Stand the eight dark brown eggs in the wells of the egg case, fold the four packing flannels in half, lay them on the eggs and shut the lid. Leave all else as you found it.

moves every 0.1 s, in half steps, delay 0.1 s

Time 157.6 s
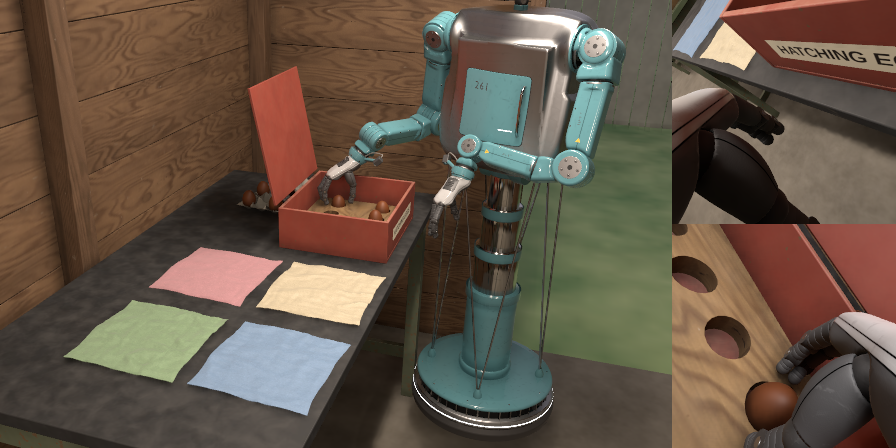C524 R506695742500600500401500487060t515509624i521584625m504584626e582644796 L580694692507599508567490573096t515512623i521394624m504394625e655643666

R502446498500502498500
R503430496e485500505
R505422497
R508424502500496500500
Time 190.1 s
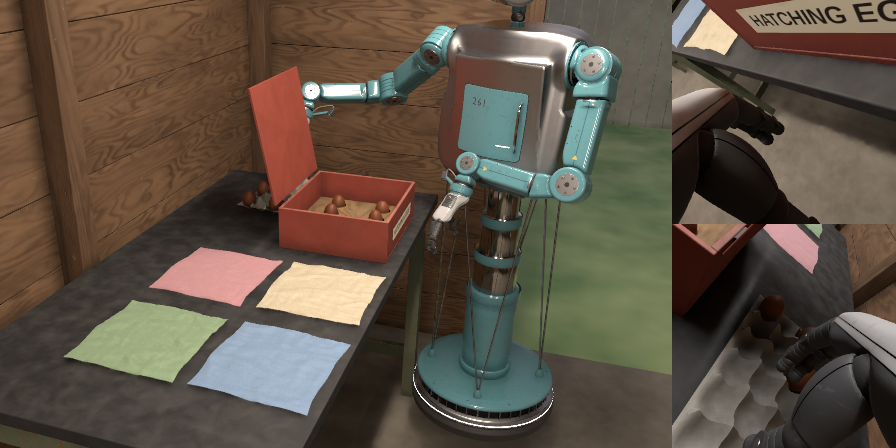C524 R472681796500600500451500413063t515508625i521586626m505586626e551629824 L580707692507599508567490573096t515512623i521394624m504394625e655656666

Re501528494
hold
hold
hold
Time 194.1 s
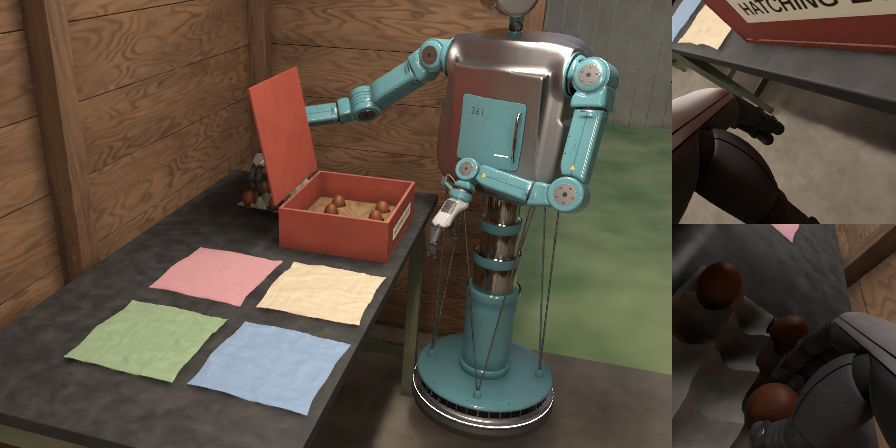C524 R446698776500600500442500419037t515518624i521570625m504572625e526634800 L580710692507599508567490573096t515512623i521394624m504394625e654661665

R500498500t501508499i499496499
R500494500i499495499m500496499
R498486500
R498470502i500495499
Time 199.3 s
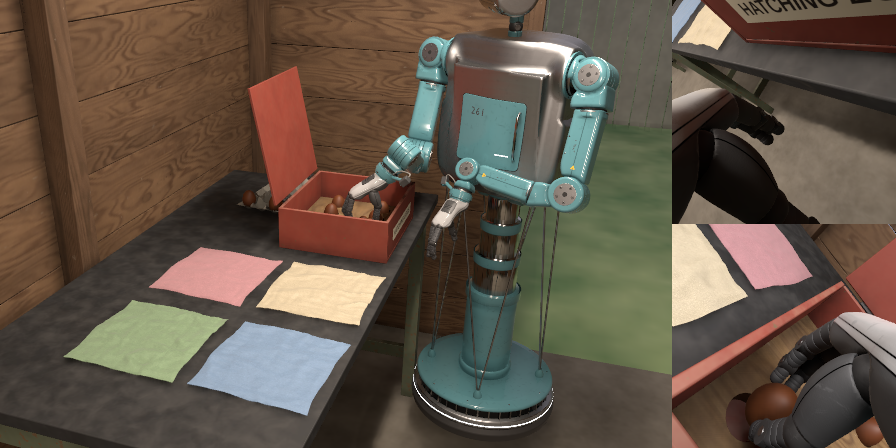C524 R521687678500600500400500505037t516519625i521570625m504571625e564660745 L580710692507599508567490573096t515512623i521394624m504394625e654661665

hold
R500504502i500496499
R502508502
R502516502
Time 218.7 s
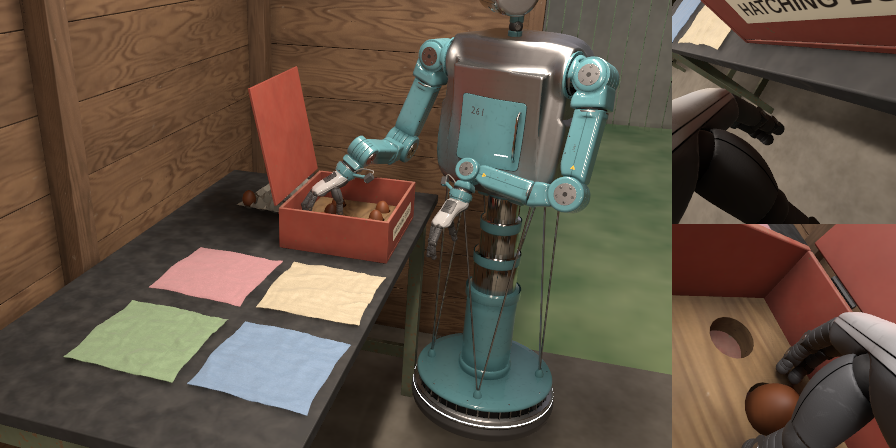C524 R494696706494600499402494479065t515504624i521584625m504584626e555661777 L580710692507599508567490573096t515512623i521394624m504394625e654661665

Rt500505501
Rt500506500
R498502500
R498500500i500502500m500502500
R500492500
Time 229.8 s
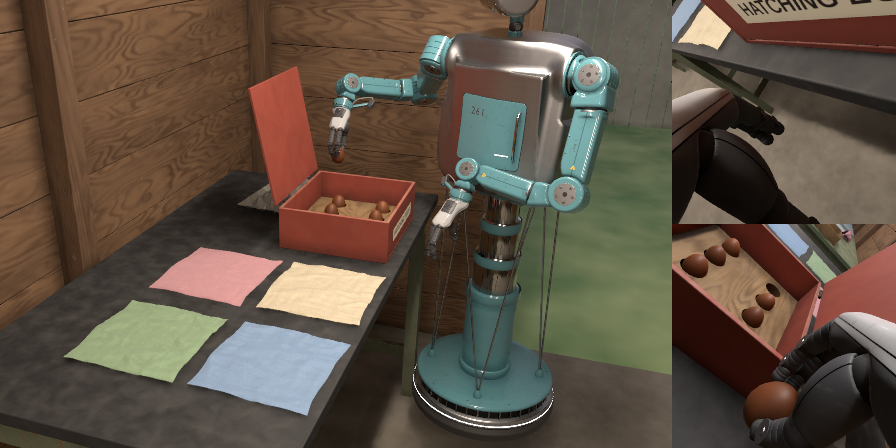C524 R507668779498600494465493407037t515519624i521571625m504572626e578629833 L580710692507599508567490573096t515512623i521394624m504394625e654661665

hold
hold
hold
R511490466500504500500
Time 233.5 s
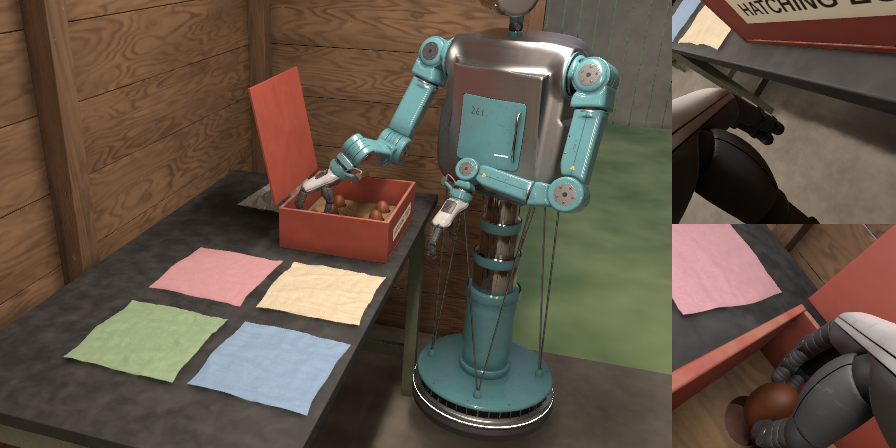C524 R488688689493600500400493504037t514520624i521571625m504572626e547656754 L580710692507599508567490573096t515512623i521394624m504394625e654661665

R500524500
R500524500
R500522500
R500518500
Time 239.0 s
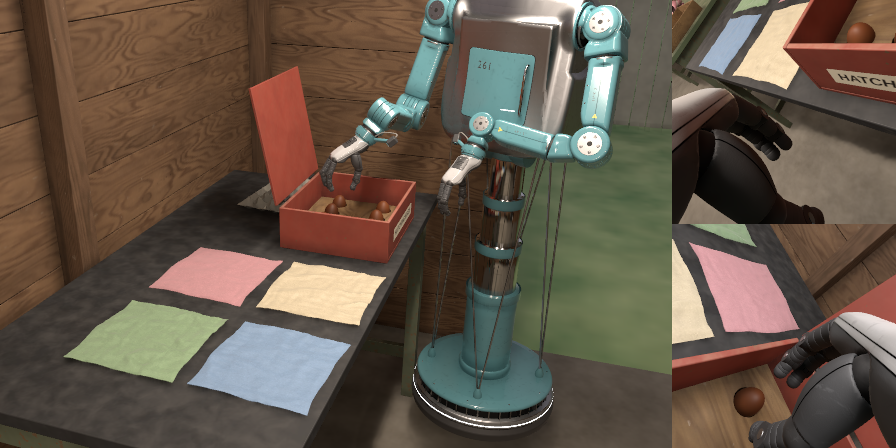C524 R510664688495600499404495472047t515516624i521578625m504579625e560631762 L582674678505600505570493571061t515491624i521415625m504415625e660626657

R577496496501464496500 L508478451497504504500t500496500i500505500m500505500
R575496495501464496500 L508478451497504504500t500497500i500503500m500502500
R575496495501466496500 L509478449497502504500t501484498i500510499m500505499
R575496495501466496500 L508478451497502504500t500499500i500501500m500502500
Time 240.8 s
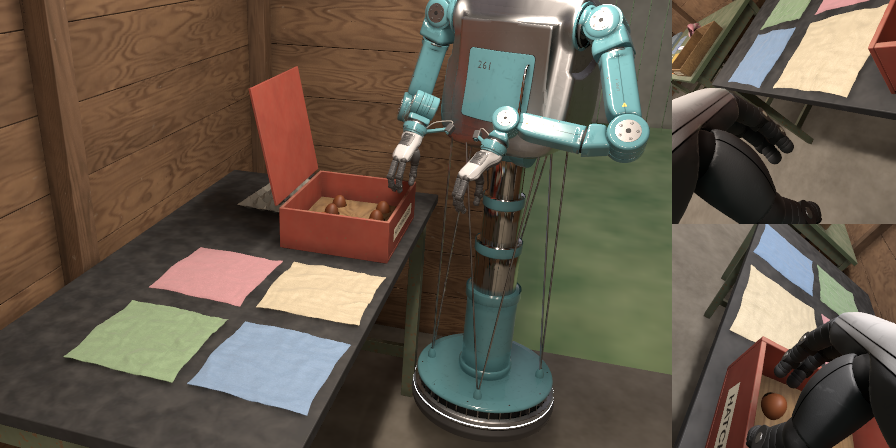C524 R549662686500600500438500421050t515514624i521579625m504579625e564633776 L586662651500600500574500567050t515486624i521421625m504421625e673615638

B515523473
B519528467
B522533461
B525538455
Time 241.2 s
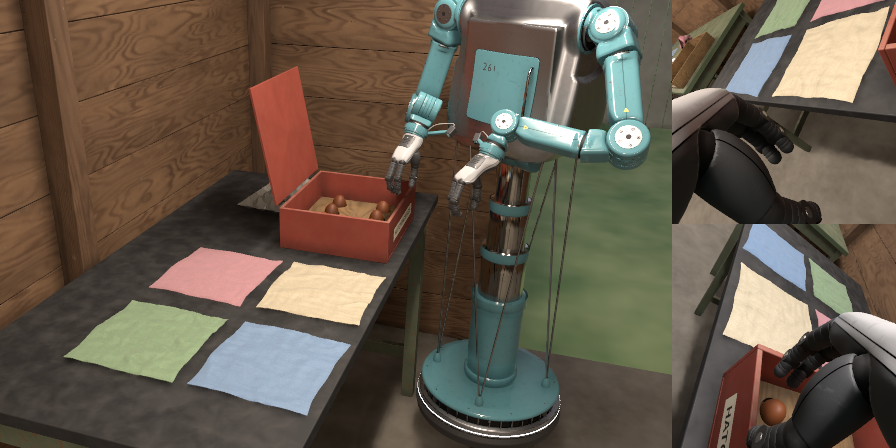C524 R548662681500600500432500426050t515514624i521579625m504579625e570633769 L582662643500600500579500561050t515486624i521421625m504421625e668615624

B528542450
B531545446
B533548442
B535551439
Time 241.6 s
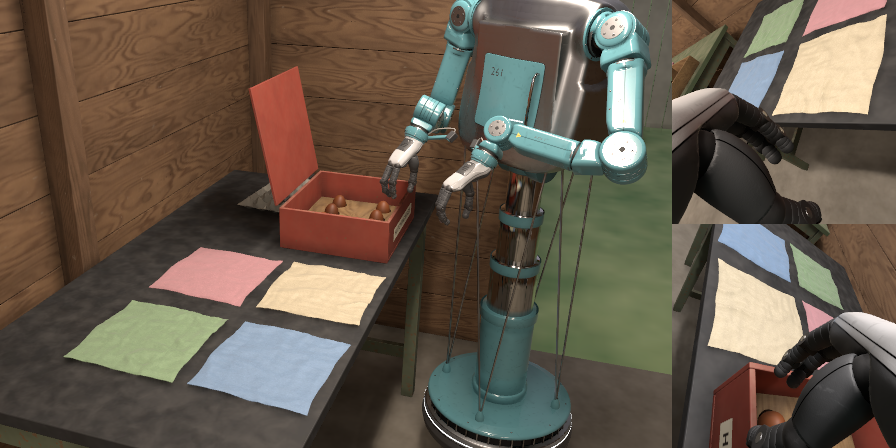C524 R546662672500600500422500438050t515514624i521579625m504579625e580633757 L573662630500600500588500548050t515486624i521421625m504421625e654615598

B537553436
B539555434
B540557432
B540557431
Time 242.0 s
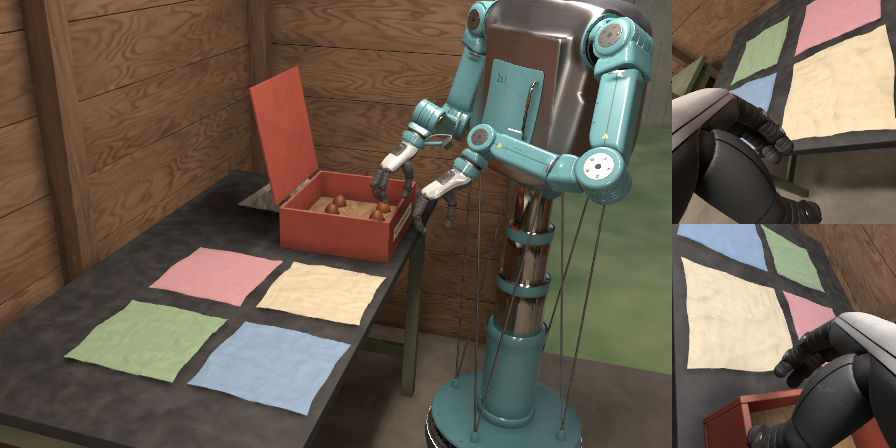C524 R540662662500600500411500454050t515514624i521579625m504579625e590633738 L559662615500600500596500530050t515486624i521421625m504421625e632615568

B540557430
B540557431
B540557432
B539555434
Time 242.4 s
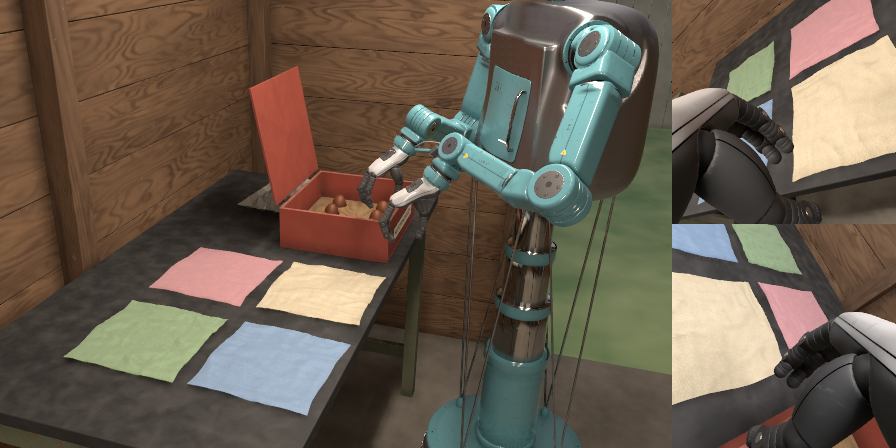C524 R531662652500600500403500475050t515514624i521579625m504579625e597633716 L540662603500600500600500508050t515486624i521421625m504421625e601615540

B537553436
B535551439
B533548442
B530544446
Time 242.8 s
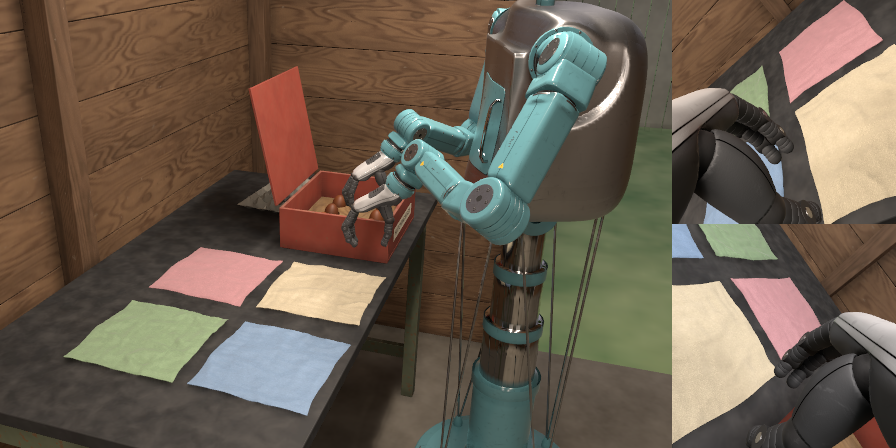C524 R521662645500600500400500495050t515514624i521579625m504579625e599633694 L519662595500600500599500488050t515486624i521421625m504421625e567615522

B528541451
B525537456
B521532462
B517527468
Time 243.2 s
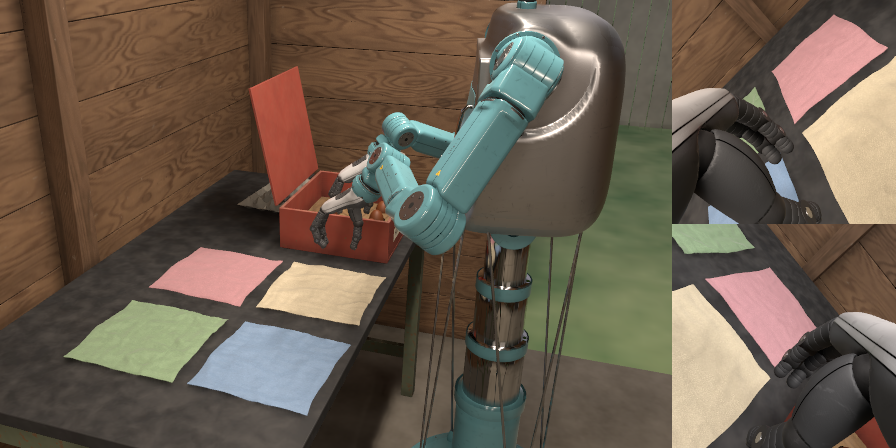C524 R513662641500600500401500510050t515514624i521579625m504579625e597633677 L503662592500600500596500473050t515486624i521421625m504421625e539615512

B514522474
B511517480
B507512486
B504506493
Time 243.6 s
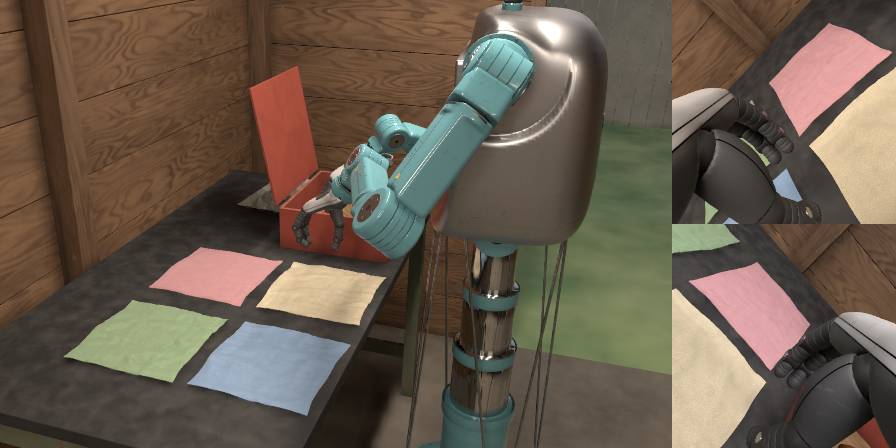C524 R508662640500600500402500519050t515514624i521579625m504579625e595633669 L494662591500600500594500465050t515486624i521421625m504421625e523615509

hold
hold
hold
hold
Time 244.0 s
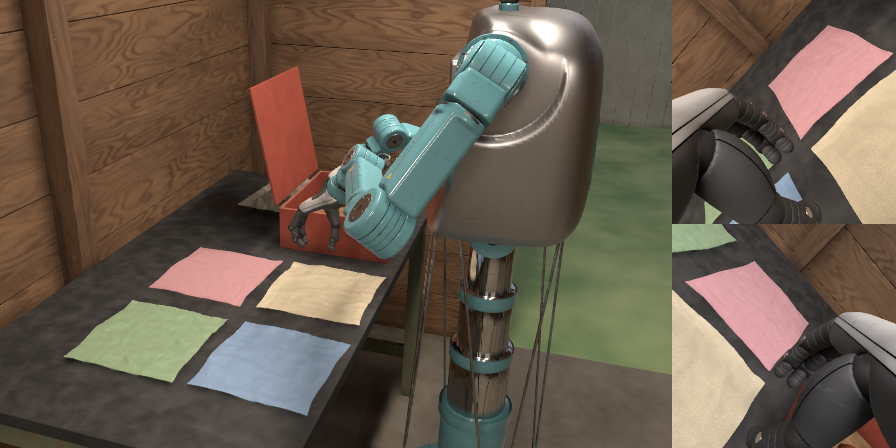C524 R507662640500600500402500520050t515514624i521579625m504579625e595633667 L493662592500600500593500463050t515486624i521421625m504421625e521615508

R498502500 L498502500
R500512502 L498512502
R497526504 L497526504
R497548505 L495548505
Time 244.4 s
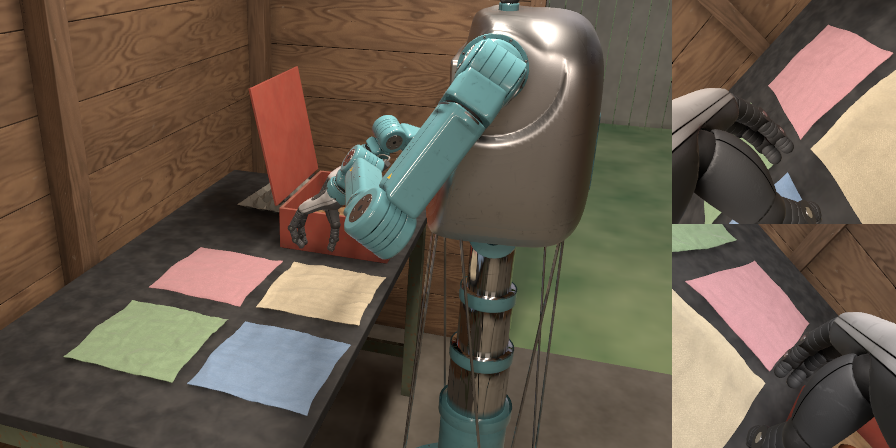C524 R507663640500600500402500520050t515514624i521579625m504579625e595633667 L493663592500600500593500463050t515486624i521421625m504421625e521615509

R494568507500502500500 L491566506500502500500
R492580507 L490580508
R492584509 L488584508
R492584509 L491584506500502500500e510514522
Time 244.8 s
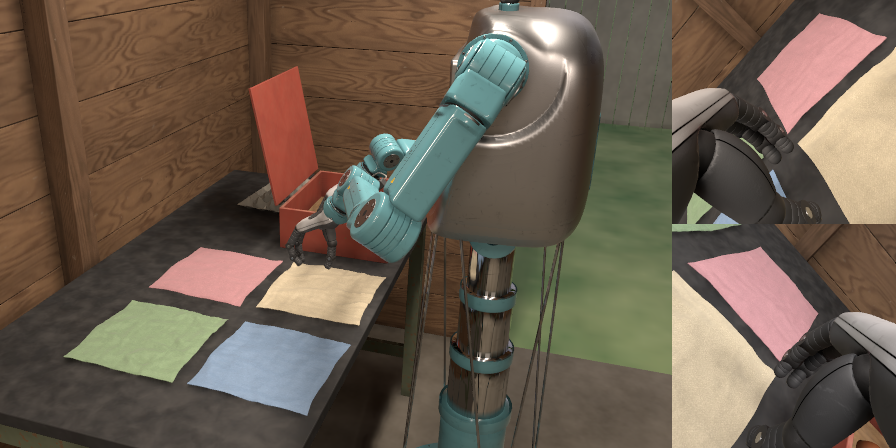C524 R506676641500600500402500521050t515514624i521579625m504579625e597633666 L491676593500600500593500463050t515486624i521421625m504421625e524619511

R494580509500502500500 L491578506
R494570507 L491568506
R497558504 L495560503
R498546502 L500546502
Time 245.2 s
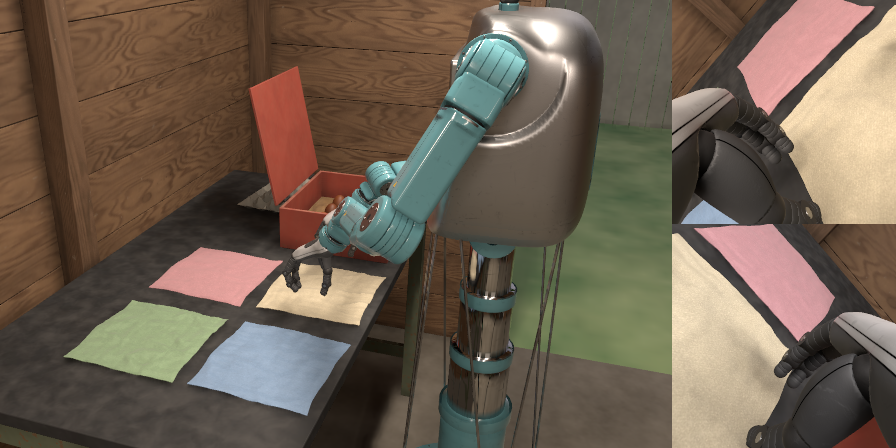C524 R505694643500600500402500522050t515514624i521579625m504579625e596633664 L489693594500600500592500462050t515486624i521421625m504421625e526622516

R500536502 L500536500
R500524500 L498524500
R500516500 L500516500
R500508500
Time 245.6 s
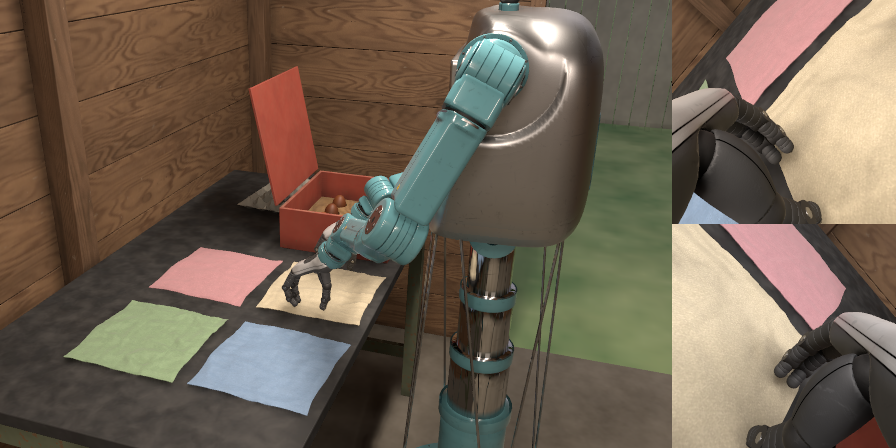C524 R504702643500600500402500522050t515514624i521579625m504579625e595634662 L489702594500600500592500462050t515486624i521421625m504421625e528624520

L500502500
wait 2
L500500500
hold
R502500500
hold
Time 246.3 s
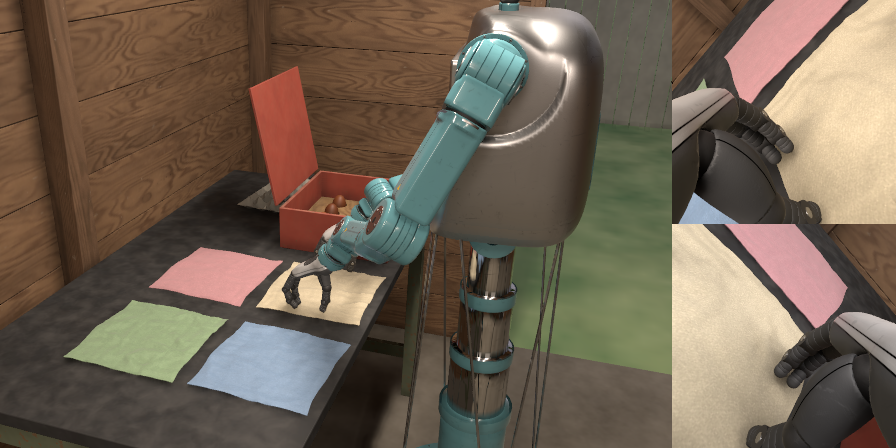C524 R504703643500600500402500522050t515514624i521579625m504579625e594634662 L489703595500600500592500462050t515486624i521421625m504421625e529624520

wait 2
R500502500 L500502500
R500504500 L500504500
R498506500 L500506500
R498508500 L500508500
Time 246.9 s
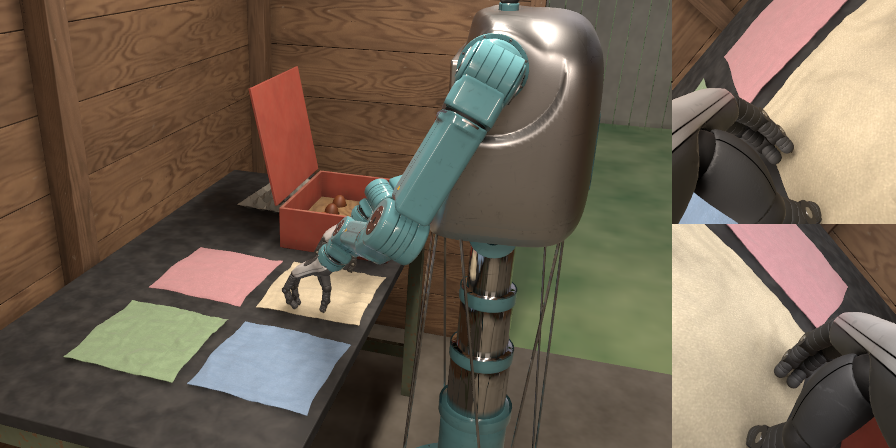C524 R505703643500600500402500522050t515514624i521579625m504579625e595634662 L489703595500600500592500462050t515486624i521421625m504421625e529624520

R500508500 L500508500502502500500
R500508502 L502508500
R500506502 L502508500500500500500
R500504500
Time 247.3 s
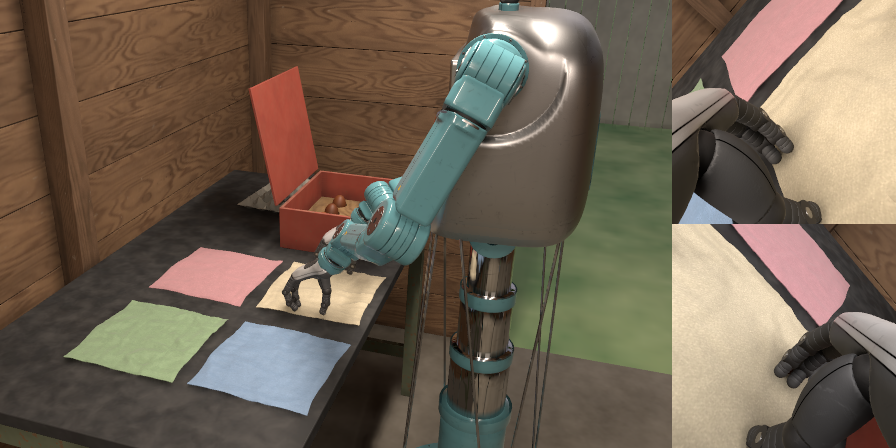C524 R504705643500600500402500522050t515514624i521579625m504579625e594634661 L489705595500600501592500461050t515486624i521421625m504421625e529625521

hold
hold
hold
R500502500 L498502500
R500504500 L498504500
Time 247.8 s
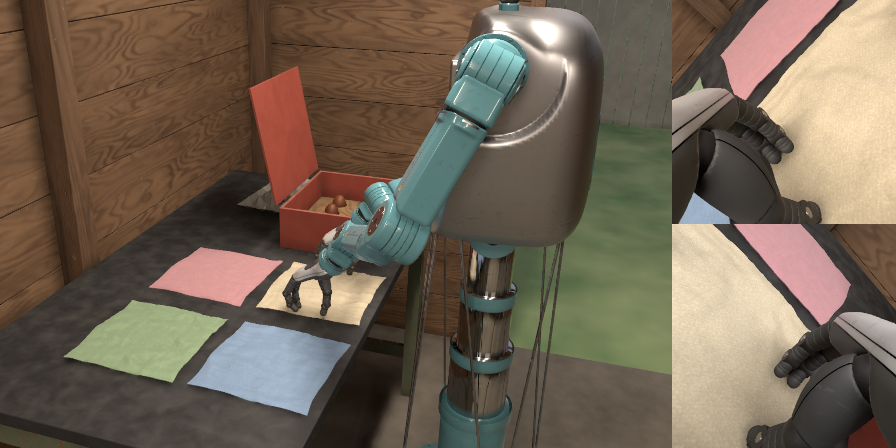C524 R504705643500600500402500522050t515514624i521579625m504579625e594634661 L489705595500600500592500461050t515486624i521421625m504421625e529625521

R500504500 L500504500
R500504500 L500506500
hold
Rt500501501i500501500 Lt500499500m500498501
hold
Rm501501501
Rt500503500i500497500m500498500 Lt500496500i500502501m500502501
Rt500505500i500495500m500495500 Lt500494500i500505500m500504500
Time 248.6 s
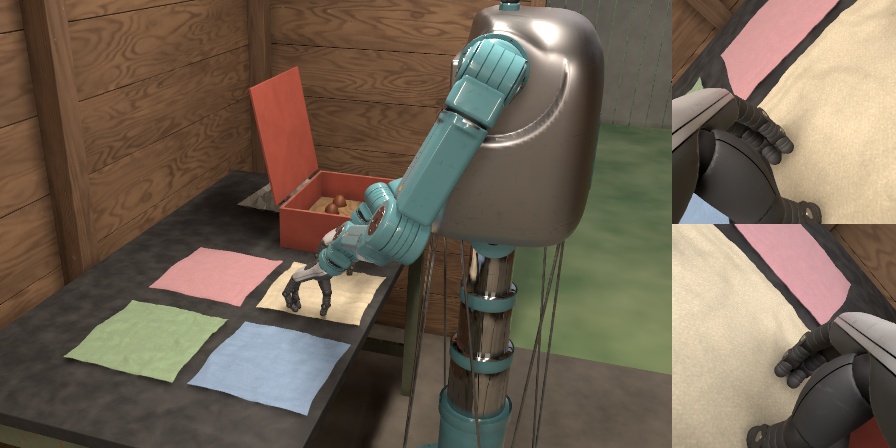C524 R504705643500600500402500522050t515514625i521579625m504579625e594634661 L489705595500600500592500461050t515486624i521421625m504422625e529625521

Lm500505500
Ri500495500m500495500 Lt500495500i500506500m500505500
Rt500500499i500495500m500495500 Lt500495500i500505500m500505500
Ri500495500m500495500 Lt500495500i500505500m500505500
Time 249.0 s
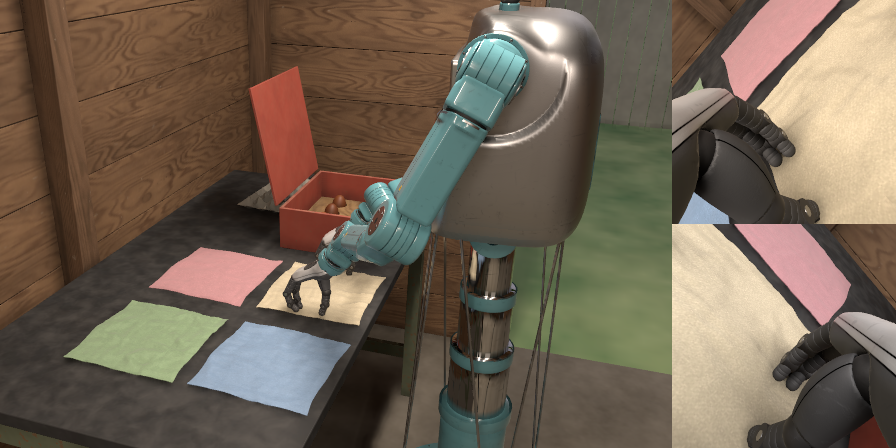C524 R504705643500600500402500522045t515515625i521573625m504576625e594634661 L489705595500600501592501461043t515483625i521426626m504424625e529625522

Ri500495500m500495500 Lt500495500i500506500m500502500
Ri500495500m500495500 Lt500494500i500506500m500501500
Ri500495500m500494500 Li500506500
Ri500495500 Lt501493500i500506500
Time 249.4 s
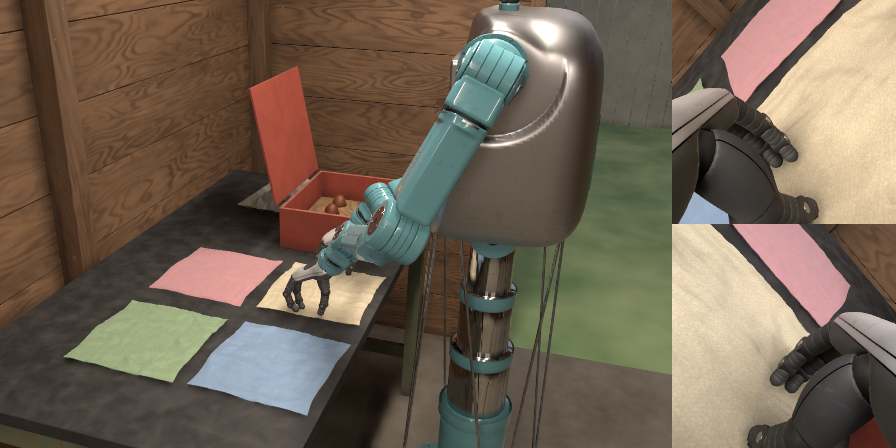C524 R504705643499600500402499521041t515515624i521567625m504573626e593634661 L489705595500600501592501461038t515481625i521433626m504425626e529625522

Ri500495500m500499500 Lt501496500i500506500m500501500
Ri500495500 Lt501497499i500507499
Ri500495500 Li500508499
Ri500495500 Lt501491498i500506498m500502499
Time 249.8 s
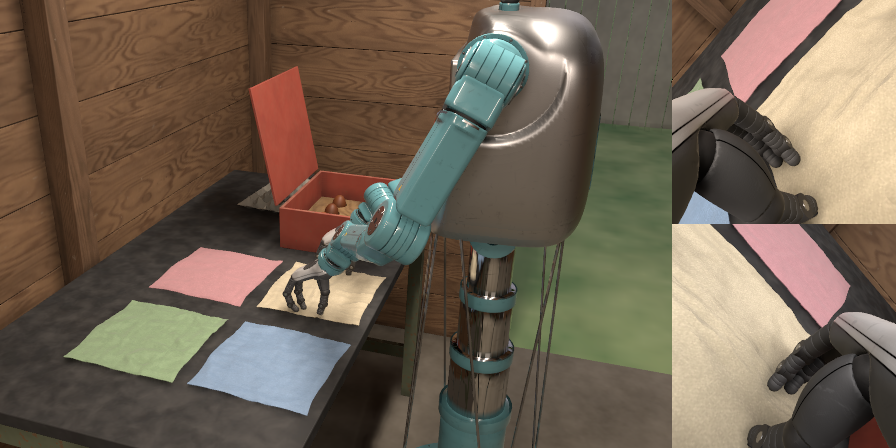C524 R504705643499600500402499521037t515515624i521561626m504572626e593634661 L488705595500600501592501461034t515479625i521437626m504425626e529625522

Ri500494500m500499500 Lt502479495i499513495m500506498
Ri500494500 Lt503469490i499520491m500510497
Ri500493500 Lt503471489i499519492m500510497
Rt500503501i500496499m500499500 Li499512495m500509498
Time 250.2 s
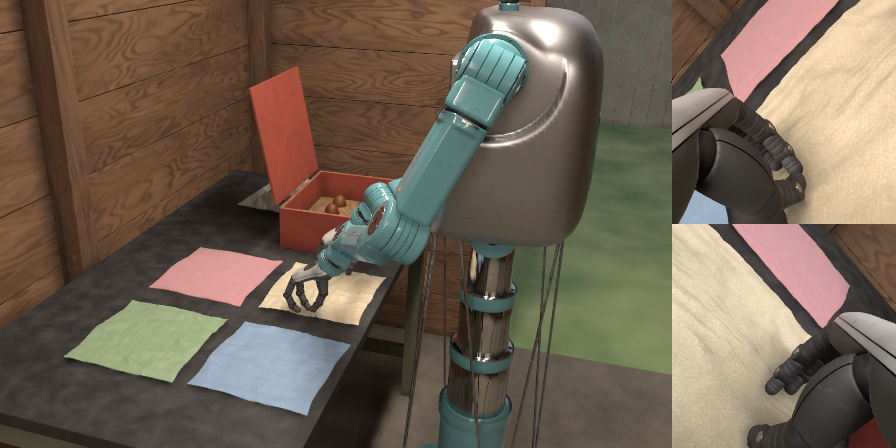C524 R504705643499600500402499522035t515515624i521557627m504571626e594634661 L489706595500600500592500461003t517459620i521450621m504432623e529625522

Rt501516498i499489495m500494498 Lt502484493i499513495m500506499
Rt500504501i500495499m500497500 Lt499510505i501496503m500499503
Rt500506500i500499500m500495500 Lt500507505i501497503m500499503
Rt500499500i501504501m500496500 Lt500505504i499499502m500500502
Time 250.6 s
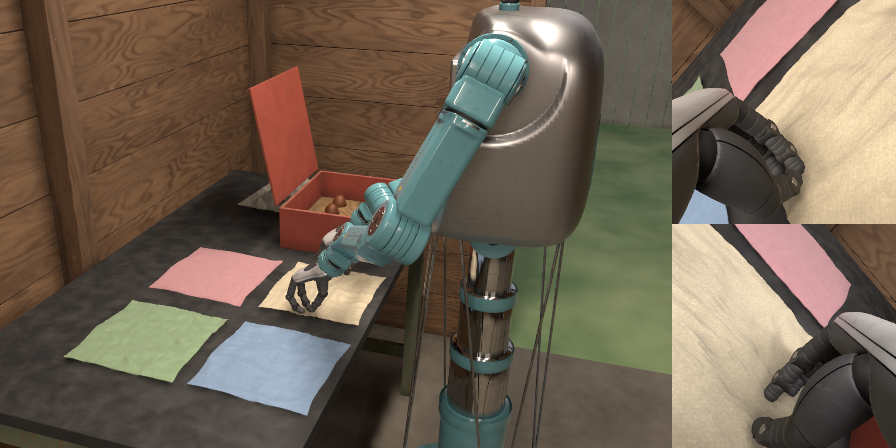C524 R504706643500600500402500522023t515521624i521550625m504568625e594634661 L489706595500600500592500461002t515460622i522449623m504438623e530625522

Ri500502500m500495500 Lt500499502i500500502m500502502
R500500500t500499500i500504500m500495500 L500500500t500497501i500502501m500503501
R500500500i500504500m500495500 L500502500t501496501i500503500m500504501
Rm500494499 Lt501494500i500504499m500505500
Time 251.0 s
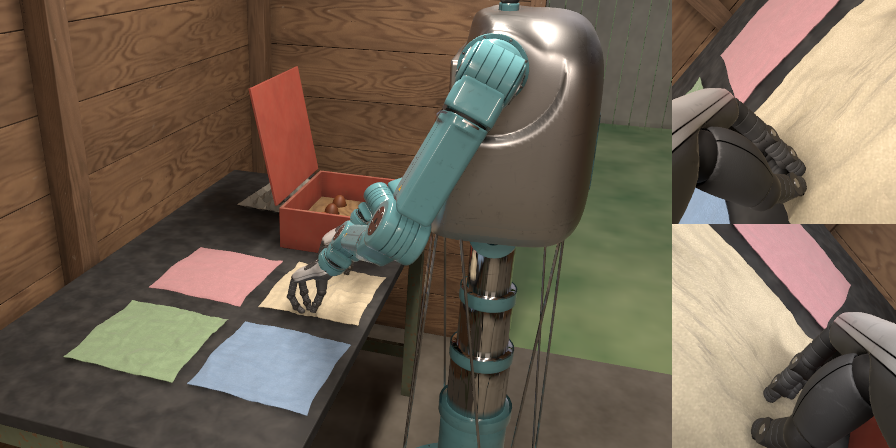C524 R504705643500600500402500522021t515520624i520549625m504564626e593634661 L489705595500600500592500461002t515461625i521449626m504439626e529625521

Ri501505500m500494499 Lt501492500m500506500
Rm500494500 Lt501492499m500506499
Rm500495500 Lm500507499
Rm500495500 Lm500507499
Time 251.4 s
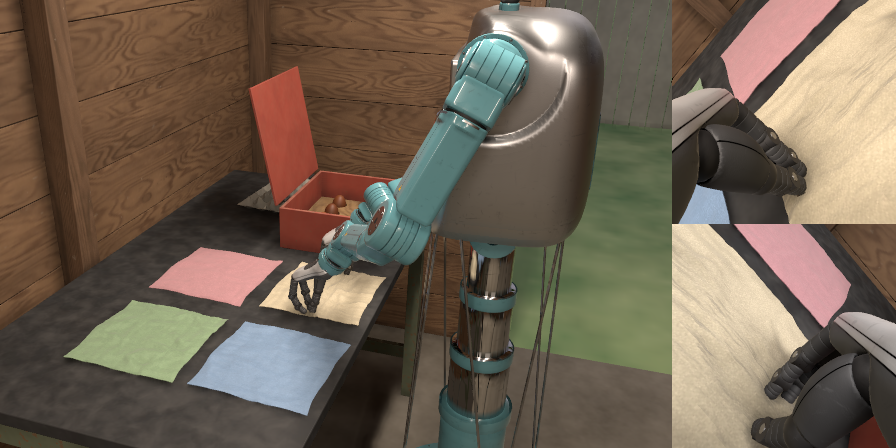C524 R504705643500600500402500522020t515520624i521552625m504558625e593634661 L489705595500600500592500461000t514460626i522451625m504445626e529625521

Rm500494500 Lt501493498m500505500
Rm500495500 Lm500505500
Rm500494500 Lt502484495i499508497m501502498
Rm501494499 Lt504471489i497516493m501506496
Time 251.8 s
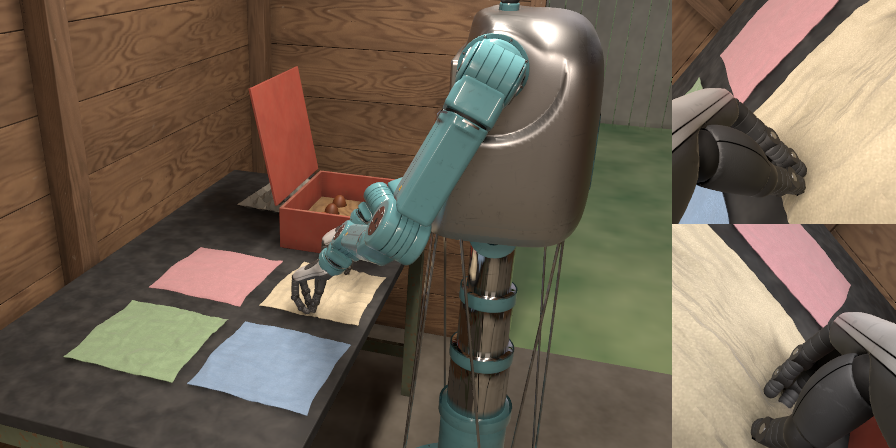C524 R504705643500600500402500522018t515520624i521554625m504553626e593634661 L489705595500600500592500461000t514459626i522451625m504451626e529625521

Rt500507500i499498500m501498499 Lt506460481i496523488m501509494
Rt501521496i499490496m501495497
Rt503532490i498482492m501492495
Rt504533487i498480490m501488494
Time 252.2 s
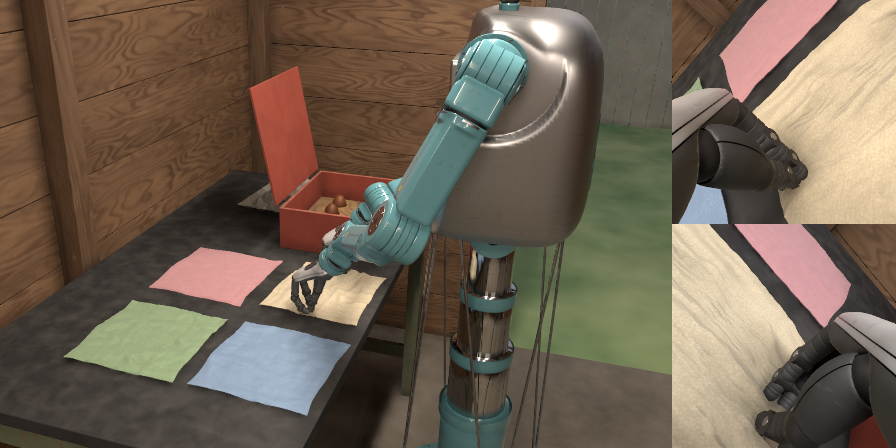C524 R504705643500600500402500522002t516531623i521548623m505548624e593634661 L489706595500600500592500461000t513453624i522453624m503451624e529625521

hold
Ri496484492
Rt503529487i497482491m503488494
Rt503530487i497480491
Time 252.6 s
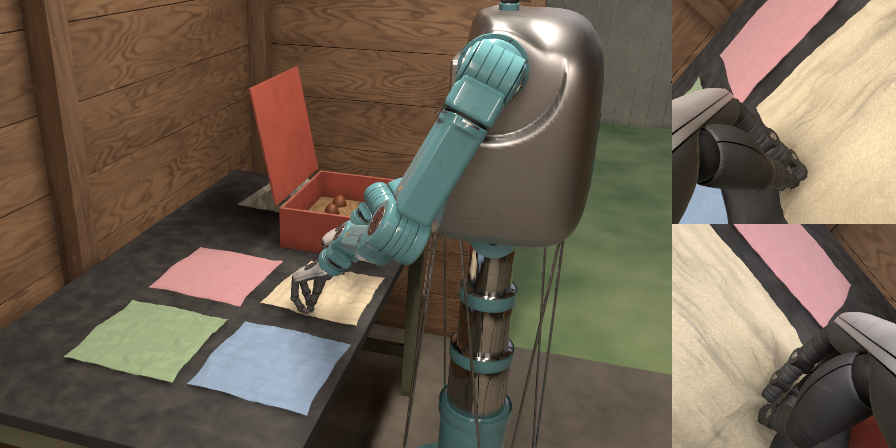C524 R504705643500600500402500522000t515533623i521547624m502547625e593634661 L489706595500600500592500461000t512452624i522454624m503451624e529625521

hold
Rt504532486i497480489
Rt504534486i497481489
hold
hold
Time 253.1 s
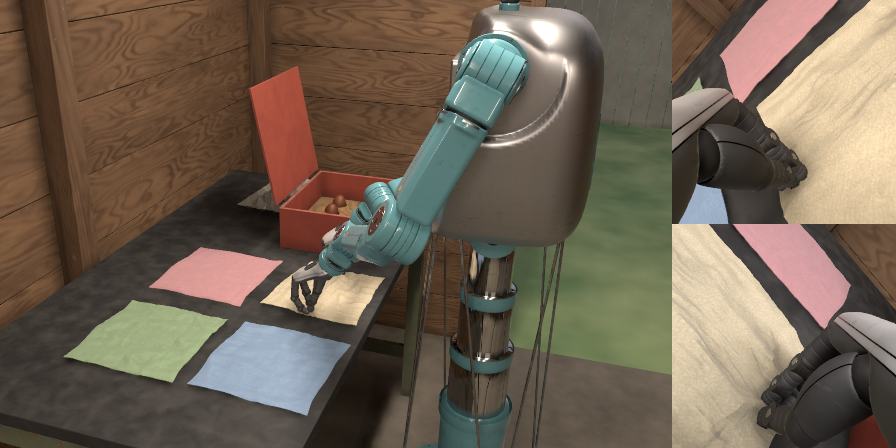C524 R504705643500600500402500522000t515532624i521545624m503547625e593634661 L489706595500600500592500461000t512452624i522454624m503451624e529625522

Rt504534485 L498500500
L498496500t506476488i497513493m502504497
L500492500t503504500i500492501m501487502
L502490500t502530501i500471502m499471502
L504492501t503533501i499468501m500473501
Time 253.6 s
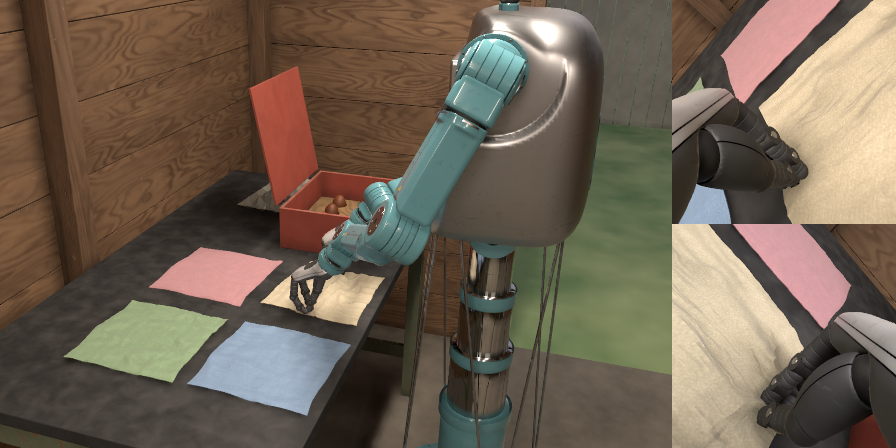C524 R504705643500600500402500522000t515532624i521545624m503547625e593634661 L489705595500600500592500461000t513452624i523452625m504447625e529625521

L506494499500500502500i499473500m501483499
L508496500t500518499i499486499m501490499
L508498500502500502500
L508500500m500496500
